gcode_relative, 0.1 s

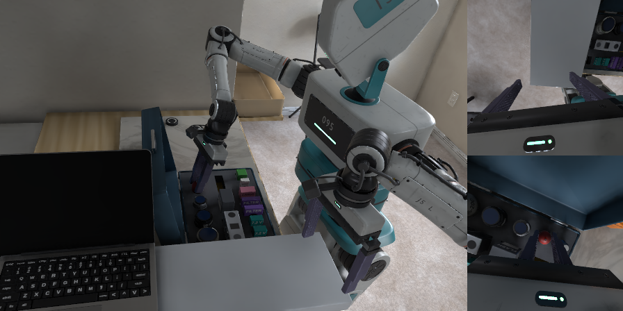R 436 -172 939, 26 1 -97, 4 -100 0, 33. L 350 320 1147, 0 0 -100, 0 -100 0, 128. Base. Camera 770 664 1749, -38 -70 -61, -91 40 10

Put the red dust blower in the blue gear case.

T1 G91 G1 X-0.6 Y0.7 Z-2.0 A0.0 B0.0 C0.0 S0.4
